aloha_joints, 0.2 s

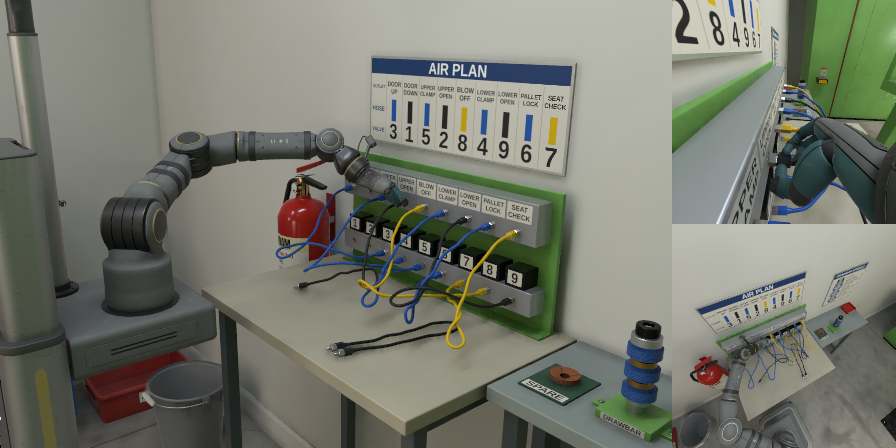R joints -45 69 -86 80 34 45 102, 631 -140 1053, 65 -19 -73, -29 -96 0, 4, tips 11 27 90, 15 52 91, 5 36 57. Torso joints 554. Base. Camera -357 -1190 1426, 58 76 -28, 80 -60 0
[-0.791, 1.199, -1.508, 1.405, 0.591, 0.793, 1.775, 0.06, 0.011, 0.027, 0.090, 0.015, 0.052, 0.091, 0.005, 0.036, 0.057, 0.554, 0.000, 0.000, 0.000]

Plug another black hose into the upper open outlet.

[-0.790, 1.200, -1.507, 1.402, 0.592, 0.794, 1.776, 0.20, 0.016, 0.020, 0.091, 0.014, 0.061, 0.091, 0.005, 0.037, 0.064, 0.554, 0.000, 0.000, -0.001]
